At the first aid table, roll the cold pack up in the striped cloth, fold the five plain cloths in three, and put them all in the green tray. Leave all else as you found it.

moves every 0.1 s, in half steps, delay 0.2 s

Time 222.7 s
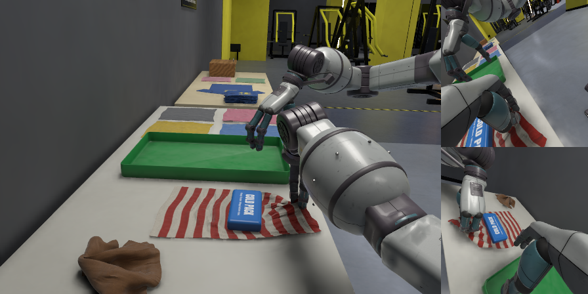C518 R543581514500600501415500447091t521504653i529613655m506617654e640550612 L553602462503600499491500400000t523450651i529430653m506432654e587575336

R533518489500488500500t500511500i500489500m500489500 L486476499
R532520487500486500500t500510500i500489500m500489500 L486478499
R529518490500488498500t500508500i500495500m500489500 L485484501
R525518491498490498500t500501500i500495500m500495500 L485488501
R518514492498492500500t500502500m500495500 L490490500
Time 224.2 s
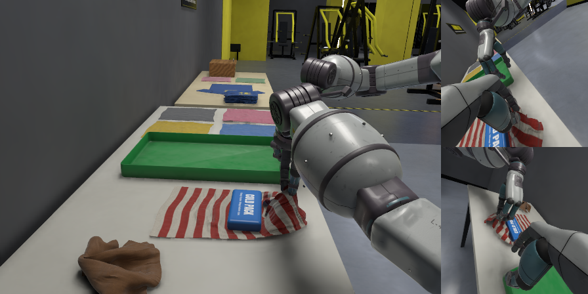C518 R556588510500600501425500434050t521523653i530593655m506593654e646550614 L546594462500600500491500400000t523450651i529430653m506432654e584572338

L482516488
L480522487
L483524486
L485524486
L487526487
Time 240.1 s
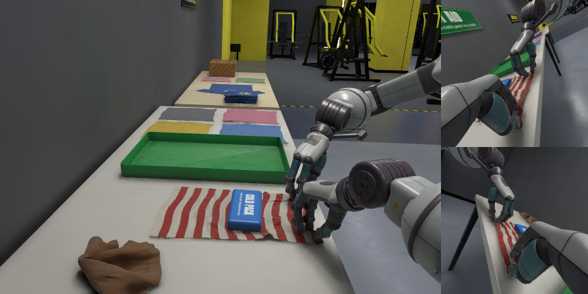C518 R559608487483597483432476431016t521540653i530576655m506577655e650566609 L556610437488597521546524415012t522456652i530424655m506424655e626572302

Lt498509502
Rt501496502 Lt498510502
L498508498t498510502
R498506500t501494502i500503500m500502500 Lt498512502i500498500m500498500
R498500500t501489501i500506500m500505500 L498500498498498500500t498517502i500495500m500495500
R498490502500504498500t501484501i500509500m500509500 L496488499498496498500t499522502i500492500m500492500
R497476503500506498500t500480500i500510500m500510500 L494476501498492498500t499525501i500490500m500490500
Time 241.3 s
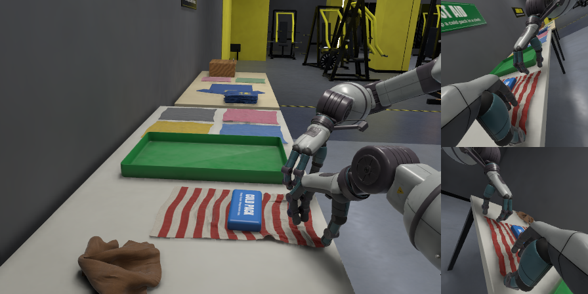C518 R558600489484598486426479436058t521517653i530595655m506595655e648564609 L553602436489598517558520421060t521486653i530405655m506405655e623573304

R484470525503510497500 L477474519495474495500t500508500i500489500m500489500
R482474527503512497500 L474476523495476497500t500510500i500489500m500489500
R481476529503512495500 L473480527495476497500t500511500i500489500m500489500
R479478528503512495500 L471482528495474497500t500511500i500489500m500489500
R477478530503510497500 L469484530495474495500t500508500
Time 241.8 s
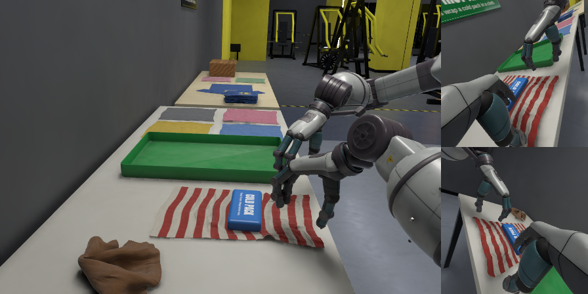C518 R554592496487599490419484443072t521512654i530604655m506604655e646560610 L547595441490599511575514435088t521496653i530387655m505388655e612580316

R476478532503510497500 L467486529495476495500
R476478533505512495500 L467492529495476497500
R474478533505512495500 L467496529497474497500
R470478532503514495500 L462498530497474497500
R466478533503514495500 L462502532497476495500
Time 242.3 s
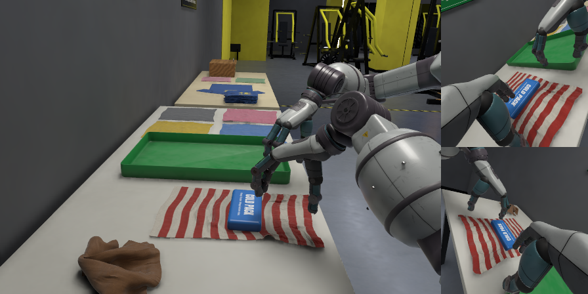C518 R549587504490599494414488451072t521512654i530604655m506604655e643557611 L540592448492600505587509451103t521504653i530380655m505380655e599586332

R461478534503516495500 L457506533497476495500
R457480533503516495500e475488494 L455508535497474495500e459506564
R451480536503516495500 L452510538499474496500
R448480537504514493500 L452512540499476496500
R451482536503514495500 L455516537499478496500
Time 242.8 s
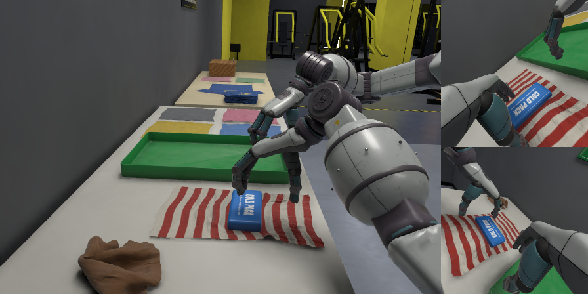C518 R540581512495600497408494462072t521512654i530604655m506604655e638555610 L529593456497600502596504472103t521504653i530380655m505380655e588588350

R454484531503512497500 L457514533499480496500
R466488525503510497500 L469514526498486498500
R476492517500506498500 L478508517498490500500
R488496508500504500500 L490504508
L497500503
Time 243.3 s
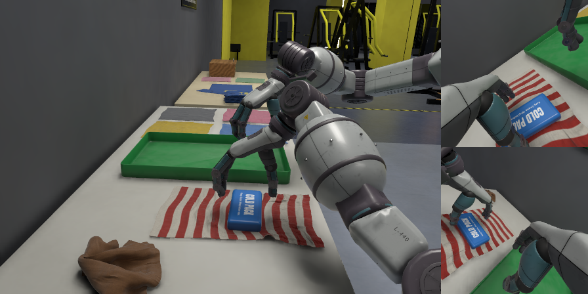C518 R528577521500600499404500473072t521512654i530604655m506604655e631554607 L519597465501600500599499490103t521504653i530380655m505380655e582590363

hold
R500500500
L500502500
L502506502
L503512503
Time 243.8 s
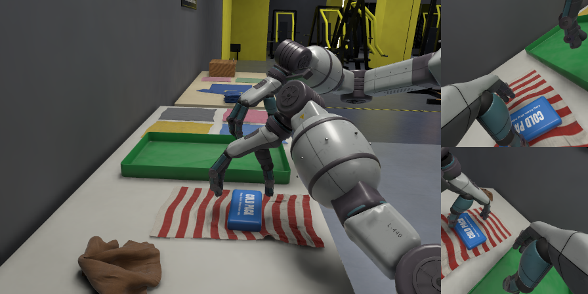C518 R528577521500600499404499473072t521512654i530604655m506604655e631554607 L518597465500600500600500490103t521504653i530380655m505380655e582590364

L505518505
L507524506
L507530506500502500500e510508494
L505536505e510508492
L502534502
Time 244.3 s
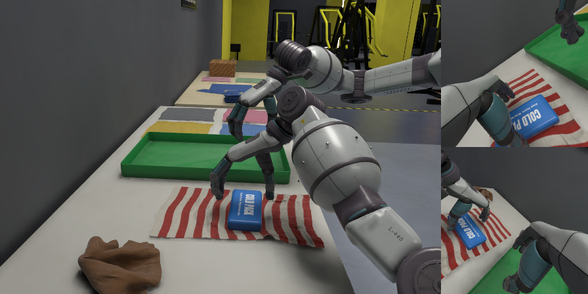C518 R528577521499600499404499473072t521512654i530604655m506604655e631554607 L520602467500600500600500490103t521504653i530380655m505380655e584592364

L502530502
L500522502
L500516502
L500508500
hold
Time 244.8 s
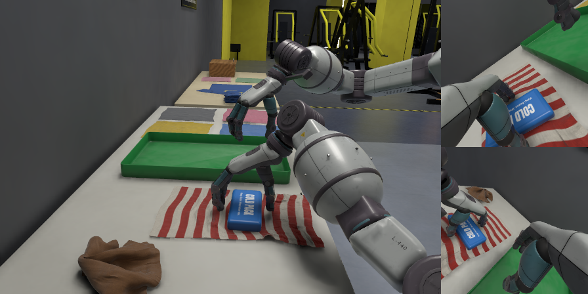C518 R528577521499600499404499473072t521512654i530604655m506604655e631555607 L520609467500600500599500490103t521504653i530380655m505380655e586594363

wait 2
Lt500497500i500502500m500503500
Lt500493500i500505500m500506500
Lt500491500i500508500m500509500
Lt500490500i500510500m500511500
Lt500489500i500510500m500511500
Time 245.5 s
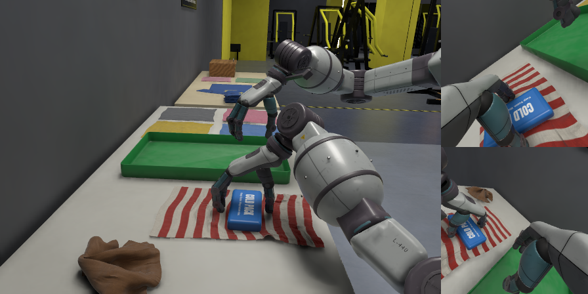C518 R528577521499600499404499473072t521512654i530604655m506604655e631555607 L520609467500600500599500490094t521499653i530384655m505385655e587594363

Lt500489500i500510500m500511500
Lt500502500i500510500m500511500
Lt500499500i500500499m500501499
Lt500490500i500502500m500501499
Lt501479500i500504500m500501499
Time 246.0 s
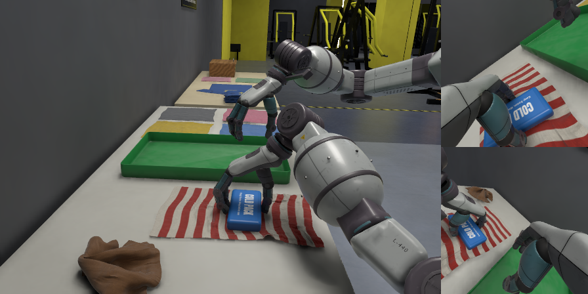C518 R528577521499600499404499473072t521512654i530604655m506604655e631555607 L520609467500600500599500490077t522494653i530397655m505397655e587594363

Lt501480499i500509500m501504499
Lt500481499i500512499m501508499
Lt500483499
Lm500508499
Lt500482499
L500494500
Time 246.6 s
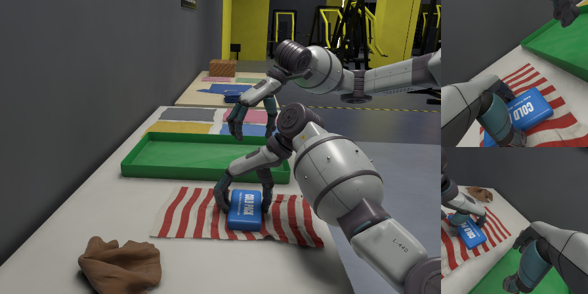C518 R528577521499600499404499473072t521512654i530604655m506604655e631555607 L520609467500600500599500490075t522490653i530396655m506395654e587594363

L496482501500500502500
L491468502
L485456503
L472454504
L455460506
L439468505e469470518
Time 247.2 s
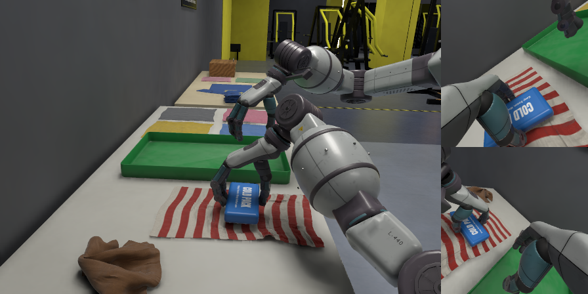C518 R528577521499600499404499473072t521512654i530604655m506604655e631554607 L516602468500600500599500490075t521490653i530396655m506395655e583591365

L427474506e467468519
L418476508e468468523
L414480509e469470528
L412482507e471468528
L414490507e473472529
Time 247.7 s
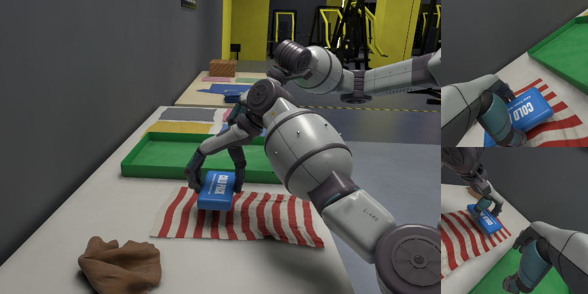C518 R528577521499600499404499473072t521512654i530604655m506604655e631554607 L495596470500600500599500490075t521490653i530396655m506395655e575583372

L416494507e475474529
L418498508e476474532
L418502508e478474534
L416506507e479474536
L416512507e479474538
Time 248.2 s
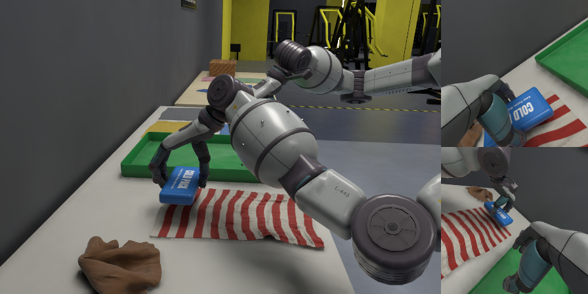C518 R528577521499600499404499473072t521512654i530604655m506604655e631554607 L476595472501600500599499490075t521490653i530396655m506395654e568576381

L416514507e480472541
L423518507e482474543
L429520506e486476542
L439524505e489480539
L452528505e495488532
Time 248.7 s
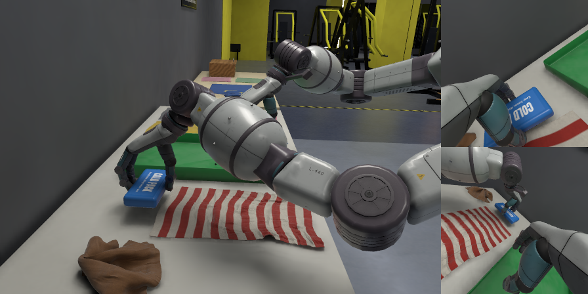C518 R528577521500600499404499473072t521512654i530604655m506604655e631555607 L454600474501600500599499490075t521490653i530396655m506395655e563568392

L466530505e497496524
L479530501e501502515
L490522500e503504507
Lt502482499e502502502
hold
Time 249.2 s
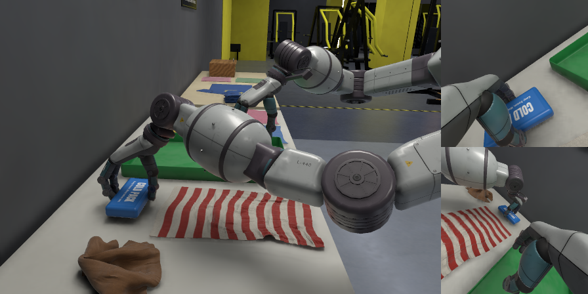C518 R528577521499600499404499473072t521512654i530604655m506604655e631554607 L447608474500600500599500490075t521490653i530396655m506395655e562566398

hold
hold
L500500500
L500502500
L500506500
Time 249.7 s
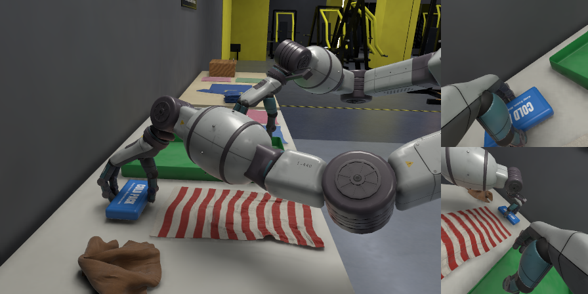C518 R528577521500600499404499473072t521512654i530604655m506604655e631554607 L447608474500600500599500490075t522491654i530396655m506395655e562567398

L500506500
L500506500
L500504500
L502506500
L502508500
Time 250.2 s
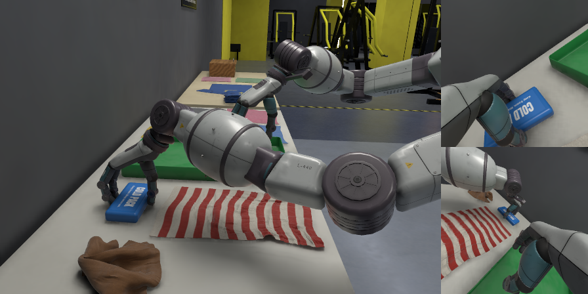C518 R528577521499600499404499473072t521512654i530604655m506604655e631554607 L447610474500600500599500490075t522490654i530396655m506395655e562567399

L500498500t500482499
hold
hold
hold
hold
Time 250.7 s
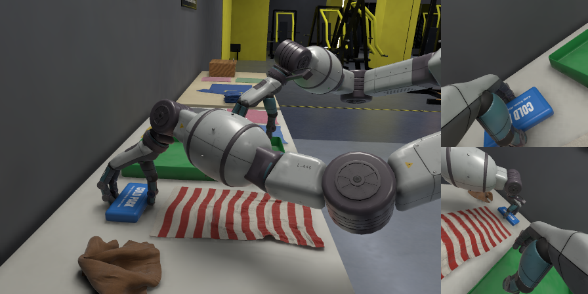C518 R528577521499600499404499473072t521512654i530604655m506604655e631554607 L447610474500600500599500490075t522490653i530395654m506395655e562567399

hold
L502500500t499484499i500510500m500506500
Lt500493500i500504500m500503500
Lt501500500i500499500m500500499
L500500500t501501500m500500499
Lt500501500m500499500
Lt500501500i500499500
Lt500502500i500498500m500498500
Lt500505500i500493500m500495500
Lt499508500i500492500m500492500
Lt499505500
hold
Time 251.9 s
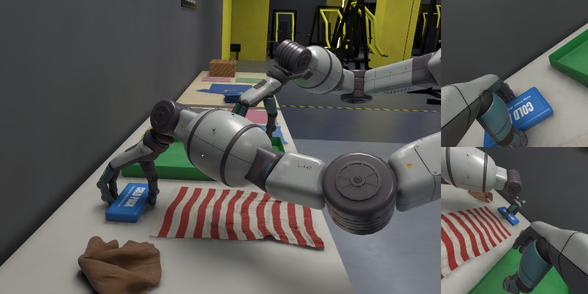C518 R528577521499600499404499473072t521512654i530604655m506604655e631554607 L447610475500600500599500490086t522495653i530389655m506390655e562567399

hold
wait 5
L500494500
L500486500
L500474500
L500468500
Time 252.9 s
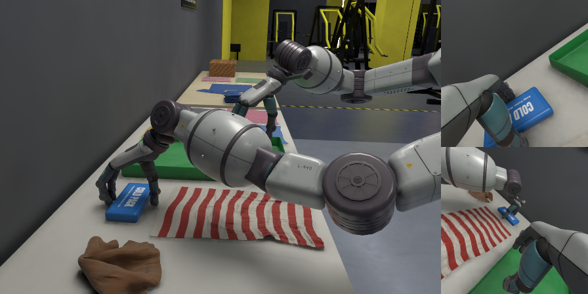C518 R528577521499600499404499473072t521512654i530604655m506604655e631554607 L447609474499600500599500490094t521499653i530385655m506385655e562567399

L504462499
L509462496500500498500
L507472495
hold
hold
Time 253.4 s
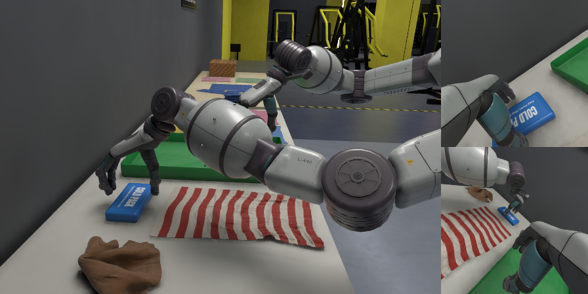C518 R528577521499600499404499473072t521512654i530604655m506604655e631554607 L448600474500600500599500490094t521499653i530385655m506385655e561565397

hold
R490500498 L502498498500502500500i500501500m500501500
R481502494t500499500i500501500m500501500 L510496494t500496500i500504500m500504500
R468504489 L514496491500504500500t500493500i500508500m500508500
R458506486500502500500 L517498488500506500500t500490500i500505500m500505500
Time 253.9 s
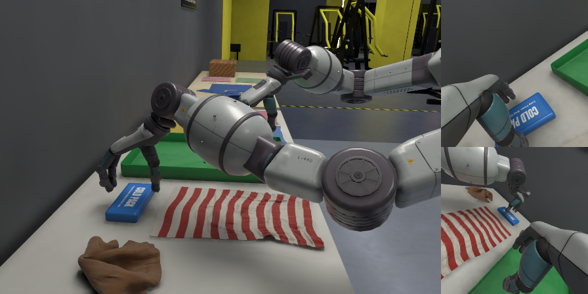C518 R526577521499600499404499473073t521511653i530604655m506604655e630555606 L449599474500600500599500489092t521499653i530386655m506386655e561565396

R451510483 L520496484500506500500t500496500i500505500m500505500
R445512479502502500500 L522494483500508500500t500497500i500504500m500505500
R444514477502502500500 L524494483500508500500i500502500m500501500
R446516475 L526496483500508498500t500488500i500507500m500503500
R448518476500502500500 L524498483500508498500t500499500i500501500m500501500
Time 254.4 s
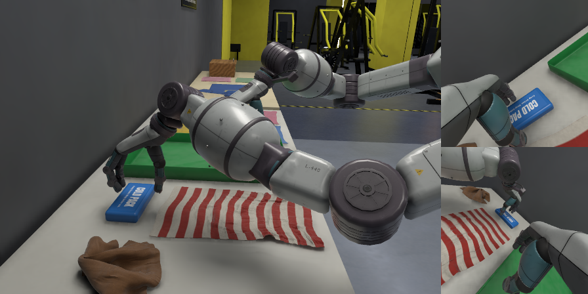C518 R513580516500600500403500475074t521511653i530605655m506605655e619559598 L454598470499600500599501483075t522490653i530394655m506395655e563569388

R450518474 L524496483500508500500t500496500i500504500m500503500e508506465
R453520473500502502500 L524498483500508500500t500504500i500498500m500501500
R457522474502502502500 L525498481500508498500
R459522472 L524500483500508498500m500499500
R460522470502502500500 L524500483500506500500
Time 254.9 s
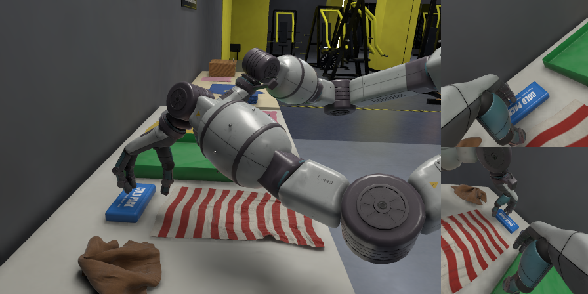C518 R502584510500600499403500476074t521511653i530605655m506605655e609563589 L460597466499600500597501477069t522487654i530397655m506396655e566571380

R462524471e470508469 L524500483500508500500
R464524469500502502500e472506469 L525498481500508498500
R468524470500502502500 L525500481500508498500
R471526467500502502500 L524502483500508500500
R471528467 L524508483500508500500
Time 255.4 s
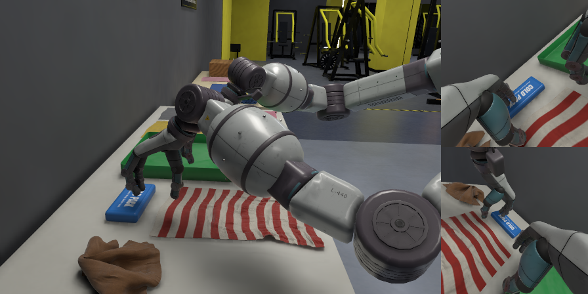C518 R491591502500600500403500478074t521511653i530605655m506605655e601566580 L467597461500600500595500469072t522488654i530396655m506396655e569574372

R473532465500502500500 L524512483500506498500
R475536466500502500500 L523520481500506498500
R476536464 L523524481500508500500
R481534465500502502500 L521526482500508500500
R484530470 L518526486
